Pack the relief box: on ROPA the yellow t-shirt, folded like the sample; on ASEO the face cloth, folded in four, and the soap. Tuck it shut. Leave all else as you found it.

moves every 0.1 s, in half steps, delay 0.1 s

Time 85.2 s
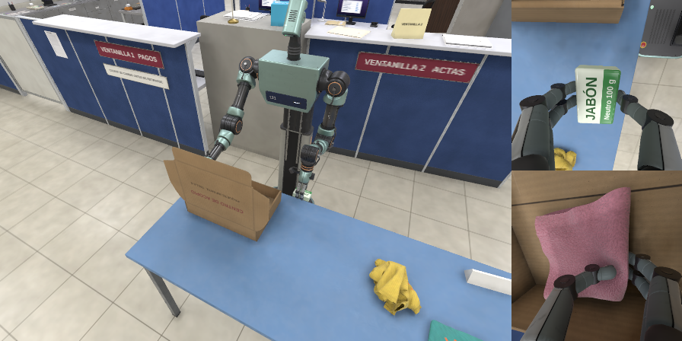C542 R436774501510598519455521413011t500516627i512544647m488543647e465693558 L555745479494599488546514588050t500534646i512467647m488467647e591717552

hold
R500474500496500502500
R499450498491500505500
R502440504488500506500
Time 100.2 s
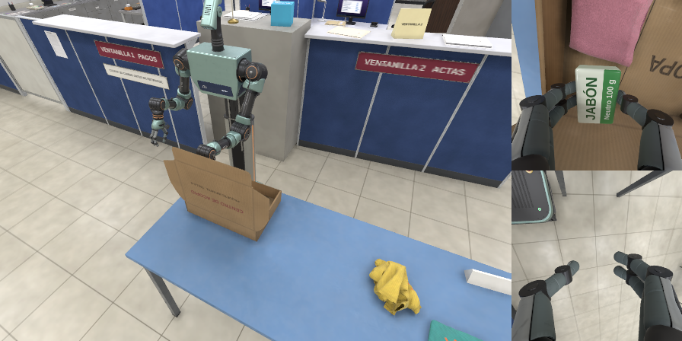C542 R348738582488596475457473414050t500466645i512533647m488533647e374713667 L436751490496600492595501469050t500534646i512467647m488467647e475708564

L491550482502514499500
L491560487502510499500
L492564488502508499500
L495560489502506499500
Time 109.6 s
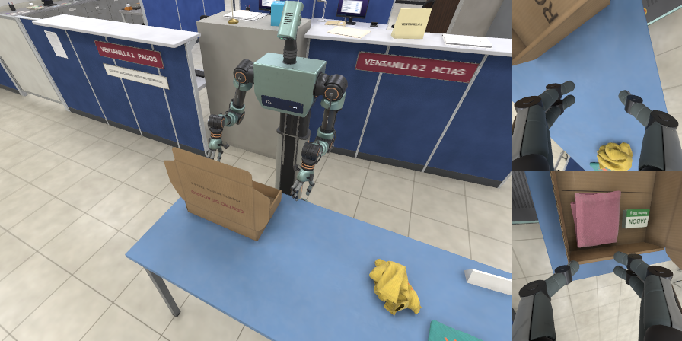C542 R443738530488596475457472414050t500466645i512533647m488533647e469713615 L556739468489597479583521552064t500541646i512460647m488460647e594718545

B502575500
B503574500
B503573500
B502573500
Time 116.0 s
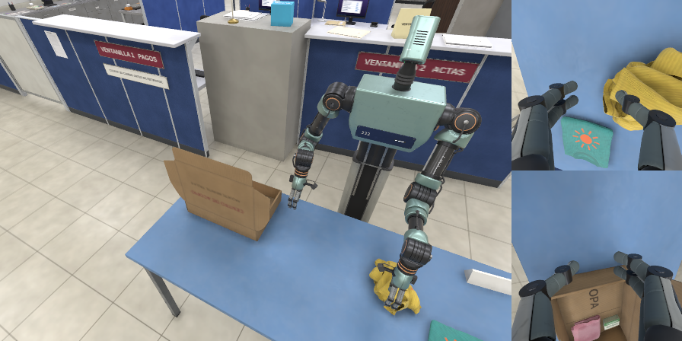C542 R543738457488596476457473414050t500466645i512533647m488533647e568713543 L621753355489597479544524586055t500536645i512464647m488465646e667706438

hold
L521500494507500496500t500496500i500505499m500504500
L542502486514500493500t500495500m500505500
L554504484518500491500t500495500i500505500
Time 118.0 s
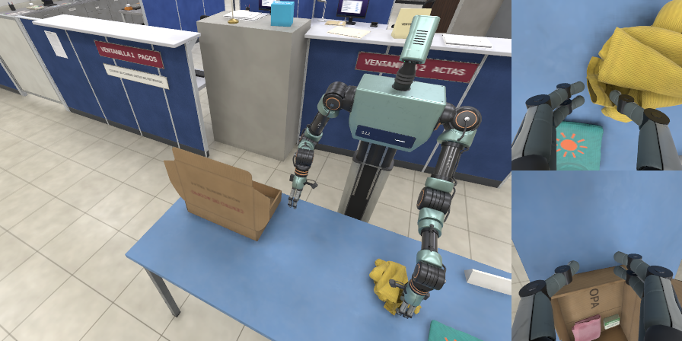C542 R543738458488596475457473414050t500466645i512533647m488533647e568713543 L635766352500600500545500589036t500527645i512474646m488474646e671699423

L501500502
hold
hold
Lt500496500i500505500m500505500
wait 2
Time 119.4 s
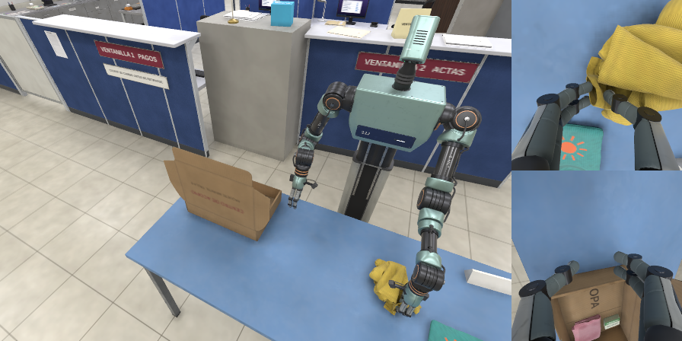C542 R543738458488596475457473414050t500466645i512533647m488533647e568713543 L635767353500600500545500589014t500518645i512487647m488486646e671699423

Lt500496500i500505500m500505500
Lt500495500i500505500m500505500
Lt500495500i500505500m500505500
Lt500495500i500505500m500505500
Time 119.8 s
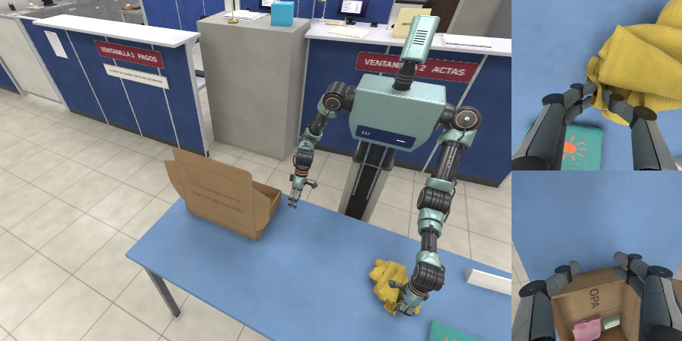C542 R543738458488596475457473414050t500466645i512533647m488533647e568713543 L635767353500600500545500589005t500513645i512492647m488491647e671699423

Lt500495500i500505500m500505500
Lt500495500i500505500m500505500
Lt500494500m500505500
Lt500495499
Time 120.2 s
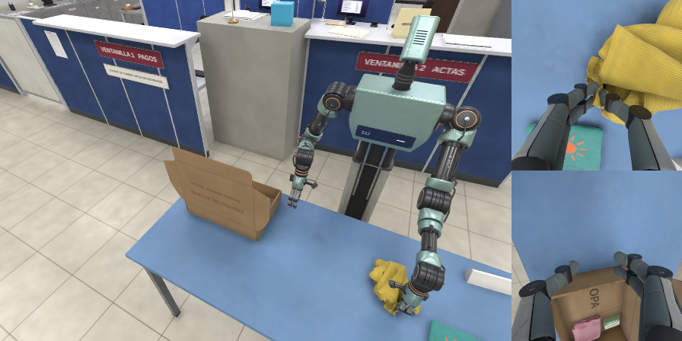C542 R543738458488596475457473414050t500466645i512533647m488533647e568713543 L635767352500600500545500589000t500509646i512496648m488495647e671699423

Lt500485493i500512494m500511495
Lt500474484i500522488m500521488
Lt500466477i500529483m500528483
hold
hold
Li500526484m500526484
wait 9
L497468508489508505500
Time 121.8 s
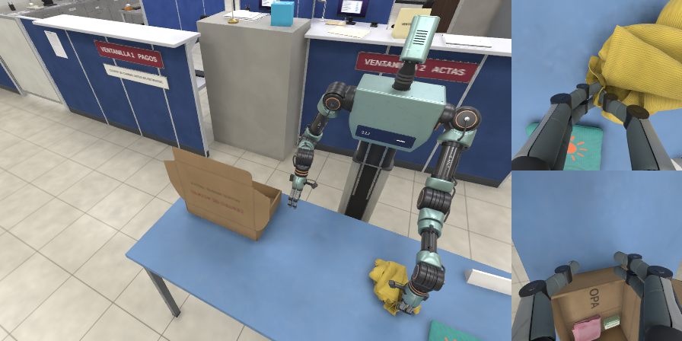C542 R543738458488596475457473414050t500466645i512533647m488533647e568713543 L635767352500600500545500589000t500506646i512499647m488497647e671699423

L494436514481516512500
L492420520479520515500
L492416520479520515500
L490416521478520514500
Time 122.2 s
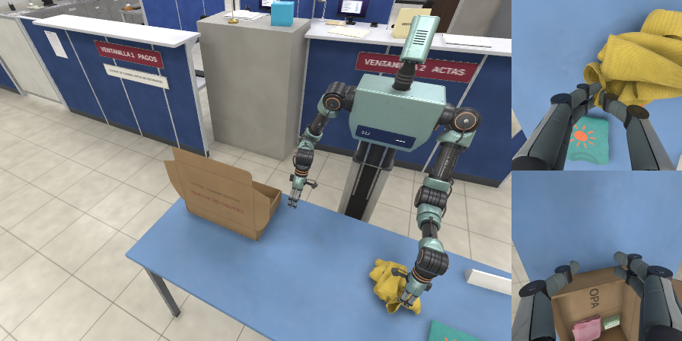C542 R543738458488596475457473414050t500466645i512533647m488533647e568713544 L634754355491599488555515582000t500506646i512499647m488497647e674705431

L489420519479520513500
L488416520481518516500
L486414521482516518500
L486412521483516520500
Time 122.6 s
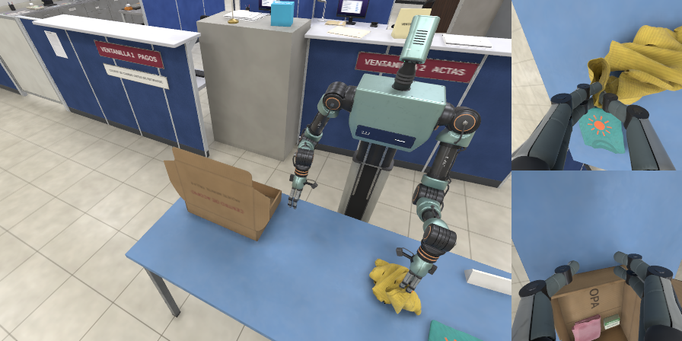C542 R543738458488596475457473414050t500466645i512533647m488533647e568713543 L631736359478594475562533571000t500506646i512500647m488497647e677710439

L485410523483516520500
L485412523483516520500
L481414525483516520500
L480414523485516519500
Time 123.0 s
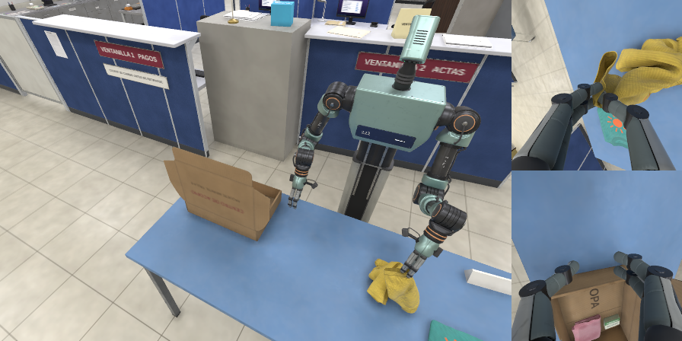C542 R543738458488596475457473414050t500466645i512533647m488533647e568713543 L627717363461586467564551558000t500506646i512500647m488497647e679711441

L480412523485514519500
L481410521483514520500
L482414522485516519500
L483412520486516521500
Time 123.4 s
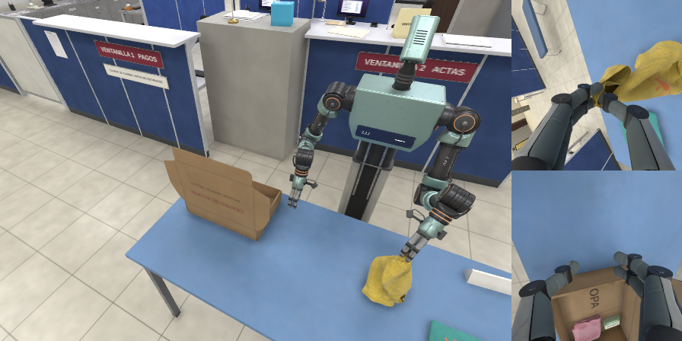C542 R543738458488596475457473414050t500466645i512533647m488533647e568713543 L622699368446575462561566544000t500506646i512500646m488497647e679711440

L483412520486514521500
L484412517486510521500i500524485
L484410517488508522500
L484410517490506521500
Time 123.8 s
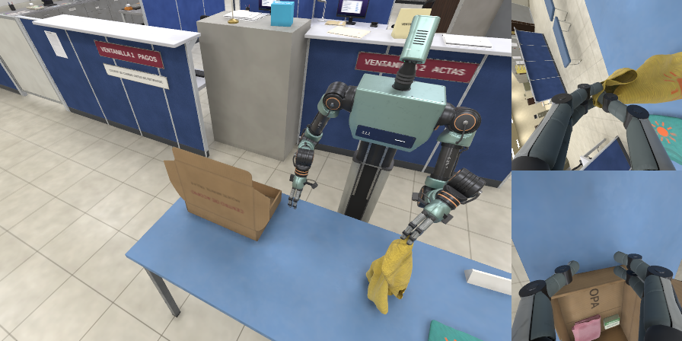C542 R543738458488596475457473414050t500466645i512533647m488533647e568713543 L618680371433562460554578531000t500506646i512500646m488497647e680708435

L482408518490506521500
L482410518488506522500
L484410517488506522500
L486410516490506521500
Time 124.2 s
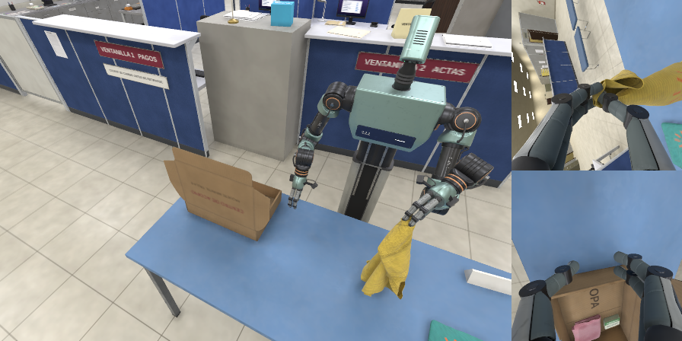C542 R543738458488596475457473414050t500466645i512533647m488533647e568713543 L614661375422548459543588523000t500506646i512500646m488497647e677704429

L486410516490506521500
L485410514488506522500
L485410514488508522500
L485410514490508521500
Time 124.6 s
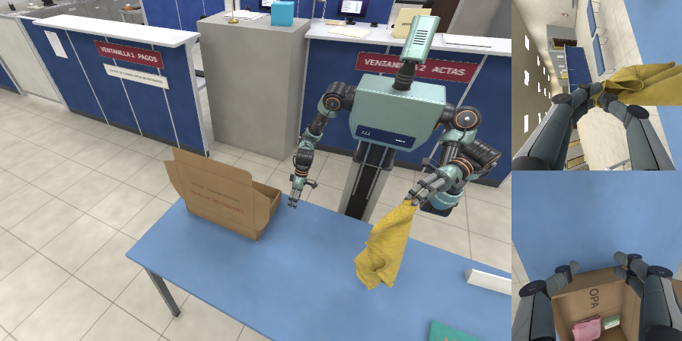C542 R543738458488596475457473414050t500466645i512533647m488533647e568713543 L610641377415533460530594514000t500506646i512500646m488497647e673698422

L485414514489506519500
L491444509493504513500
hold
hold
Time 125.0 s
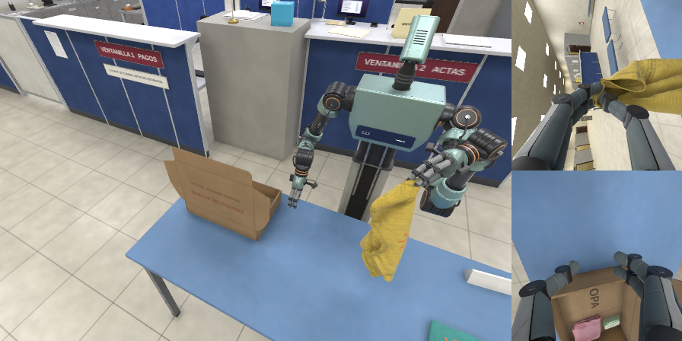C542 R543738458488596475457473414050t500466645i512533647m488533647e568713543 L607627379410521462520598508000t500506646i512500647m488497647e668692417

hold
hold
hold
E501496
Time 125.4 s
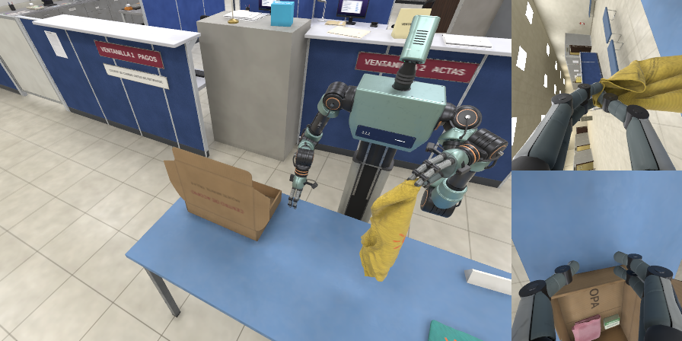C542 R543738458488596475457473414050t500466645i512533647m488533647e568713543 L607627379410521462519598508000t500506646i512500647m488497647e668692417

E509477
E520449
E529427
E530425
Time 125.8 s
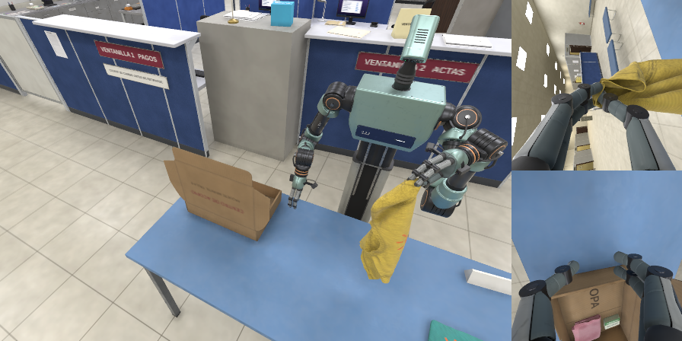C542 R543738458488596475457473414050t500466645i512533647m488533647e568713543 L607627379410521462520598508000t500506646i512500647m488497647e669692417

E521447
hold
hold
hold
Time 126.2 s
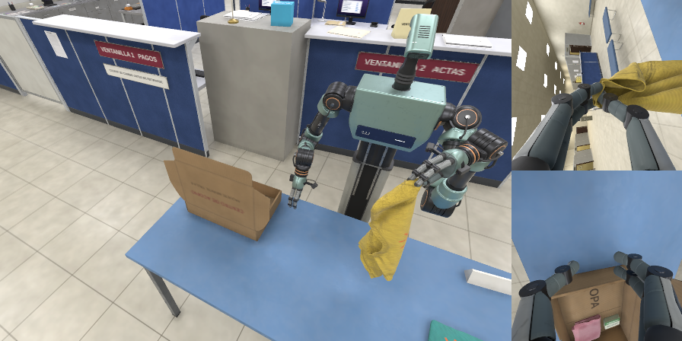C542 R543738458488596475457473414050t500466645i512533647m488533647e568713543 L607627379410521462520598508000t500506646i512500647m488497647e669692417

hold
hold
hold
hold
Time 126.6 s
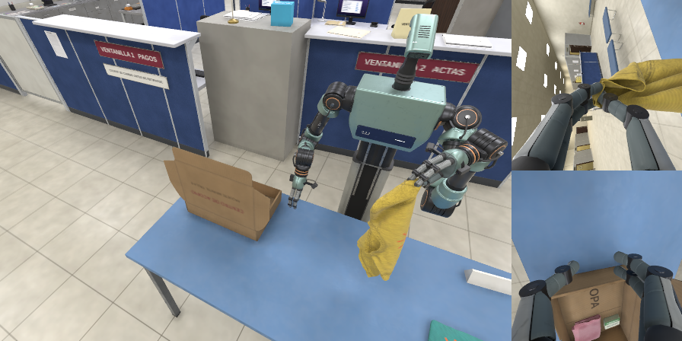C542 R543738458488596475457473414050t500466645i512533647m488533647e568713543 L607627379410521462520598508000t500506646i512500647m488497647e669692417

hold
hold
hold
hold
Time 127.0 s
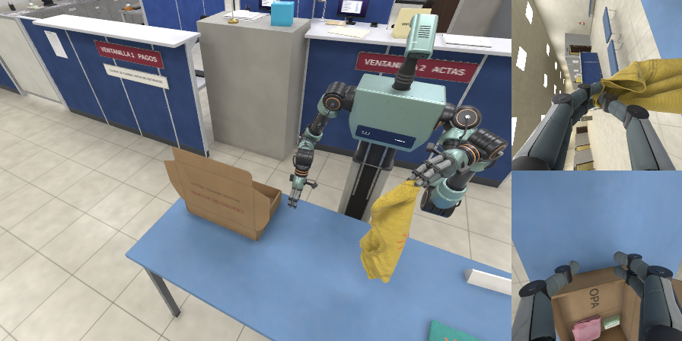C542 R543738458488596475457473414050t500466645i512533647m488533647e568713543 L607627379410521462520598508000t500506646i512500647m488497647e669692417

hold
hold
hold
hold
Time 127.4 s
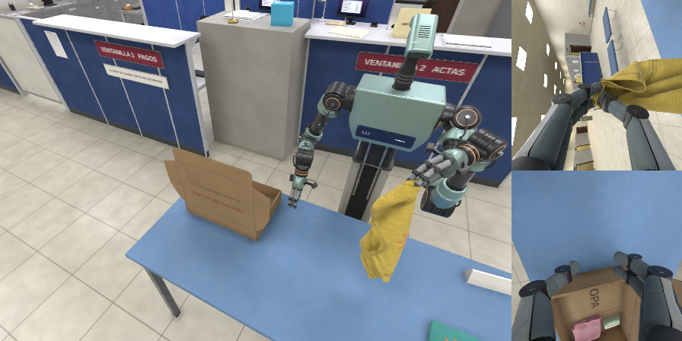C542 R543738458488596475457473414050t500466645i512533647m488533647e568713543 L607627379410521462520598508000t500506646i512500647m488497647e669692417

hold
hold
hold
hold
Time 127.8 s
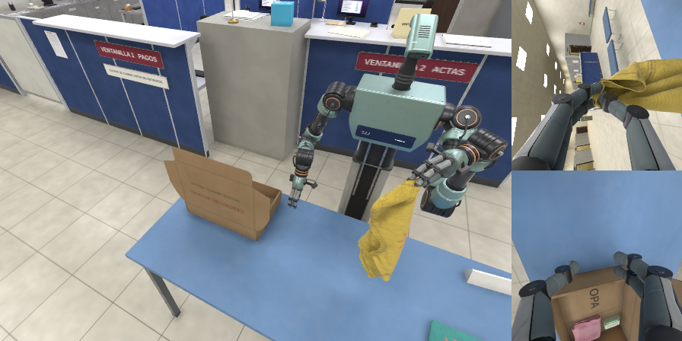C542 R543738458488596475457473414050t500466645i512533647m488533647e568713543 L607627379410521462520598508000t500506646i512500647m488497647e669692417

hold
hold
R513474487490498491500t500495500i500505500m500505500
R523450473482496483500
R525438468476494479500
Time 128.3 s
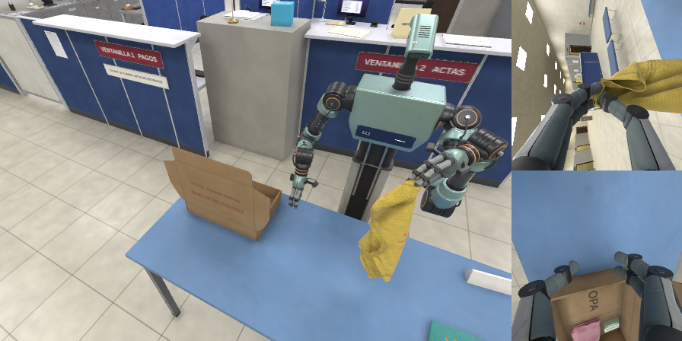C542 R545734456492595471456471415054t500463645i512534647m488535647e566712544 L607627379410521462519598508000t500506646i512500647m488497647e669692417

R527440468476494479500
R527440468476494479500
R526440466476496479500
R526440464478496478500
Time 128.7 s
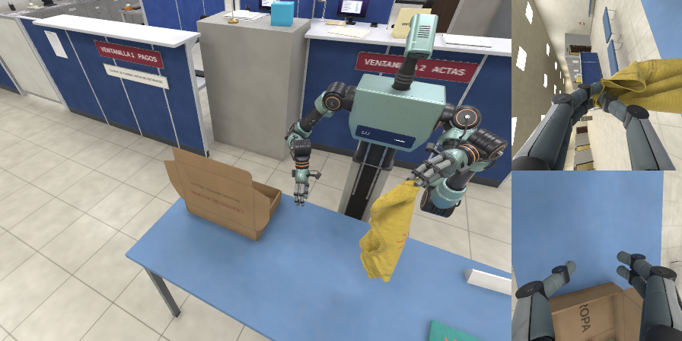C542 R550722448508589455455463419060t500461645i512537647m488538647e551705546 L607627379410521462520598508000t500506646i512500647m488497647e669692417

R526442464478494478500
R523442462476494479500
R521442463478494478500
R521442461485494474500
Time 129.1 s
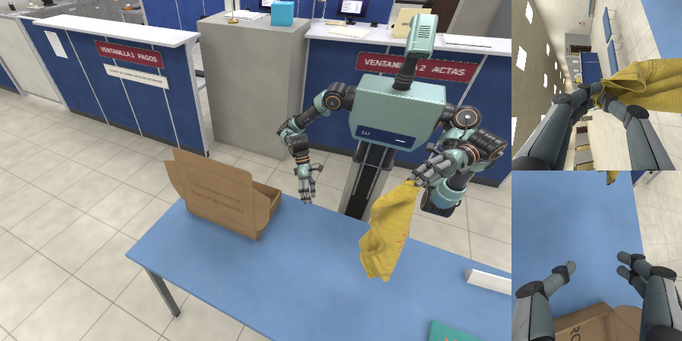C542 R555709440523578442451457424060t500461645i512537647m488538647e540699546 L607627379410521462520598508000t500506646i512500647m488497647e669692417

R522440459494494470500
R521440457498492469500 L503498501
R520440455500492470500
R519438456500492468500
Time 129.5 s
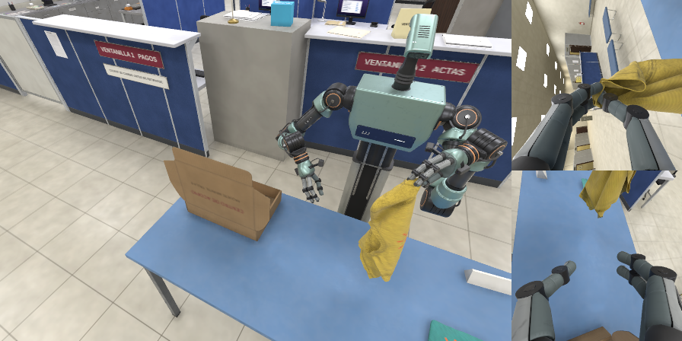C542 R560696431542568440446465423060t500461645i512537647m488538647e538700534 L607627379410521462520598508000t500506646i512500647m488497647e668692417

R519438456500492468500
R519438456500492468500
R519442456498492471500
R517442452498492471500
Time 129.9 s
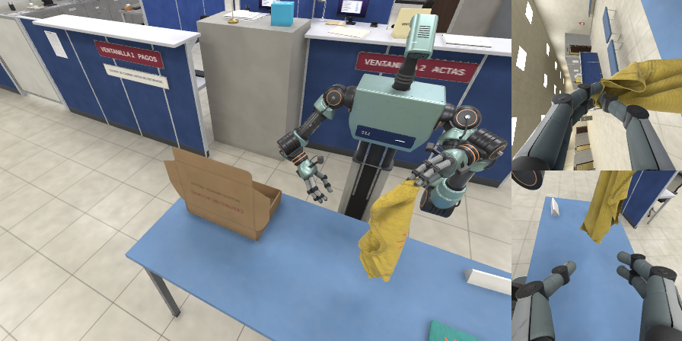C542 R564683421560557443444478420060t500461645i512537647m488538647e541702515 L607627379410521462520598508000t500506646i512500647m488497647e668692417

R517442450500492470500
R517442450500492470500
R517444450500492468500
R515446451498492471500
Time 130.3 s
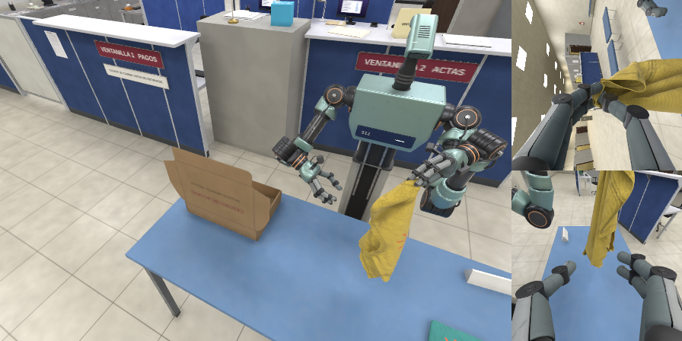C542 R567671410574542448446490416060t500461645i512537647m488538647e545700497 L607627379410521462520598508000t500506646i512500647m488497647e668692417

R516446448499490473500
R517448444498484475500
R515450438497480478500
R514450436495478479500
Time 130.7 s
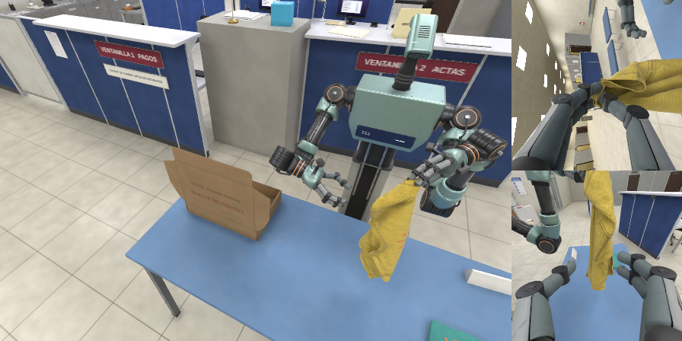C542 R571660398586525456454500411060t500461645i512537647m488538647e549694482 L607627379410521462520598508000t500506646i512500647m488497647e668692417

R513456440495480480500
R509470463496486489500
R505488490
hold
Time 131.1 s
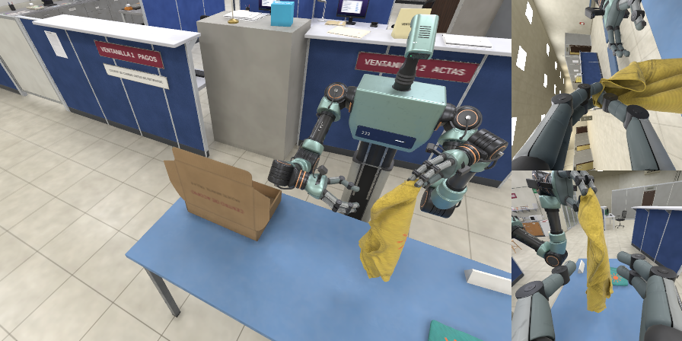C542 R573652387593514467466502406060t500461645i512537647m488538647e552683468 L607627379410521462519598508000t500506646i512500647m488497647e668692417

R500498506500502500500
hold
hold
hold
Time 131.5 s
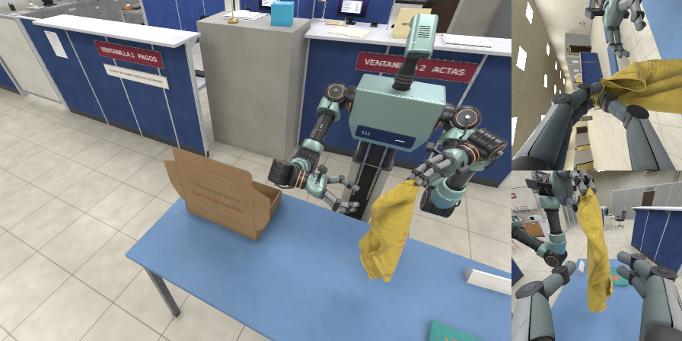C542 R573652388593514466466502406060t500461645i512537647m488538647e552683468 L607627380410521462520598508000t500506646i512500647m488497647e668692417

hold
hold
hold
hold
hold
